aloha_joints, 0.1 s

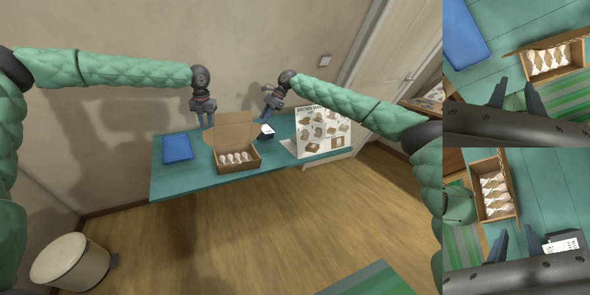R joints 86 40 -80 83 108 -86 -64, 885 -162 231, -13 39 -91, 95 30 -1, 31. L joints 111 40 -109 108 102 -76 51, 751 130 258, 6 -6 -100, -24 -97 4, 32. Torso joints 624. Base. Head 4 39. Camera 150 13 616, 77 6 -64, 8 -100 0
[1.944, 0.706, -1.895, 1.893, 1.777, -1.334, 0.887, 0.29, 1.503, 0.690, -1.399, 1.444, 1.882, -1.500, -1.118, 0.28, 0.624, 0.000, 0.000, 0.000, 0.076, 0.678]

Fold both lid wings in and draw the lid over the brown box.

[1.925, 0.720, -1.877, 1.890, 1.756, -1.324, 0.726, 0.30, 1.503, 0.689, -1.399, 1.444, 1.882, -1.501, -1.118, 0.28, 0.624, 0.000, 0.000, 0.000, 0.076, 0.678]
